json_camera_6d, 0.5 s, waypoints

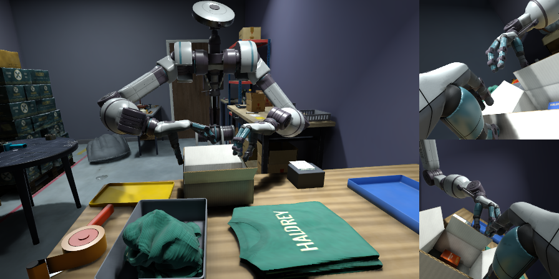R -51 39 861, 57 78 26, 82 -57 -7, 119, tips 21 -17 151, 30 129 154, 6 130 155. L 124 56 885, -41 90 -18, 60 41 68, 38, tips 20 -28 153, 30 -86 155, 6 -86 154. Base. Camera 473, -3 -97 -26
{"right": {"position": [-0.051, 0.039, 0.861], "rotation": [-0.099, -0.254, 0.962, 0.819, -0.570, -0.066], "gripper": 0.119, "thumb": [0.021, -0.017, 0.151], "index": [0.030, 0.129, 0.154], "middle": [0.006, 0.130, 0.155]}, "left": {"position": [0.124, 0.056, 0.885], "rotation": [-0.686, -0.173, 0.707, 0.602, 0.411, 0.685], "gripper": 0.038, "thumb": [0.020, -0.028, 0.153], "index": [0.030, -0.086, 0.155], "middle": [0.006, -0.086, 0.154]}, "base": [0.000, 0.000, 0.000]}

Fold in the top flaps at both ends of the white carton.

{"right": {"position": [-0.044, 0.038, 0.861], "rotation": [-0.099, -0.254, 0.962, 0.821, -0.567, -0.065], "gripper": 0.119, "thumb": [0.022, -0.012, 0.153], "index": [0.030, 0.129, 0.154], "middle": [0.006, 0.131, 0.155]}, "left": {"position": [0.084, 0.123, 0.899], "rotation": [-0.686, -0.173, 0.706, 0.601, 0.413, 0.685], "gripper": 0.034, "thumb": [0.024, -0.032, 0.153], "index": [0.030, -0.086, 0.155], "middle": [0.006, -0.087, 0.154]}, "base": [0.000, 0.000, 0.000]}
